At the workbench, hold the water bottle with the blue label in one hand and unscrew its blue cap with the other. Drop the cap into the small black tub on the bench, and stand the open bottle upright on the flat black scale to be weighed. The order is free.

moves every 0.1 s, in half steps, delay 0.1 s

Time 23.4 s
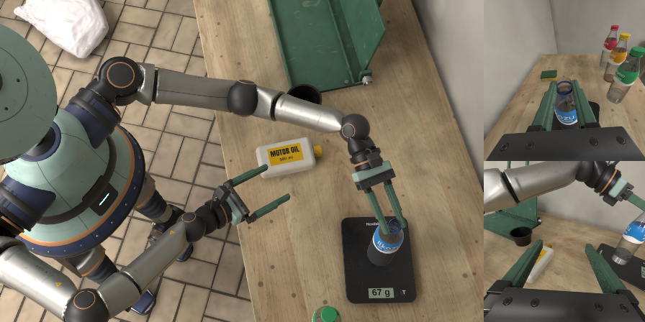C566 R486828377580527554556500417080e394785294 L550819340533537413406501465028e468813424

hold
hold
hold
hold
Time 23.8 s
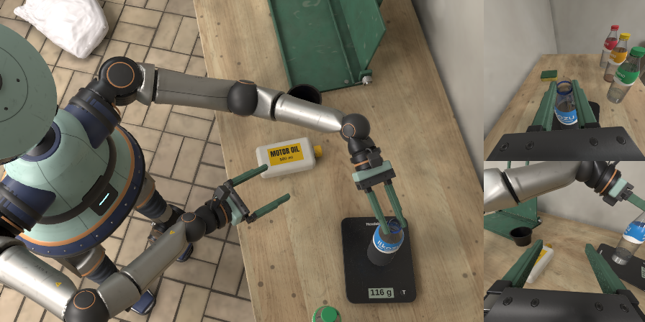C566 R486828377580527554556500417080e394786294 L550819340533537413406500465028e468813424

hold
L500500497499500502537
hold
L500500500500500500500
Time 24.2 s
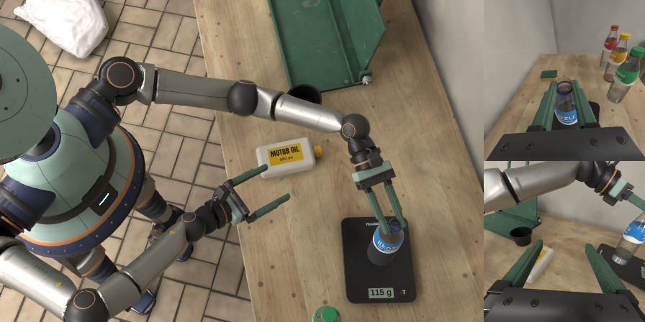C566 R486828377580527554556500417080e394786294 L550819340533537413406500465028e468813424

hold
hold
hold
hold
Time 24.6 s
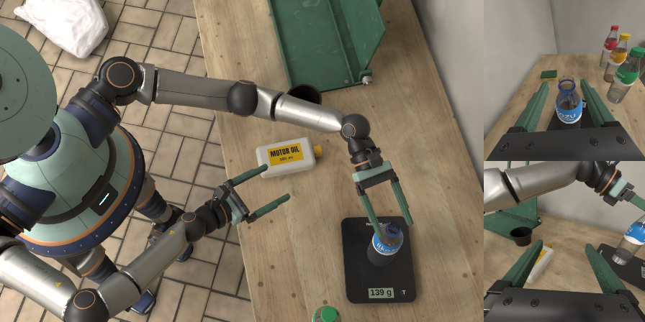C566 R486828377580527554556500417080e394786294 L550819340533537413406500465060e468813424

hold
L495494512
L486482532
L476464556
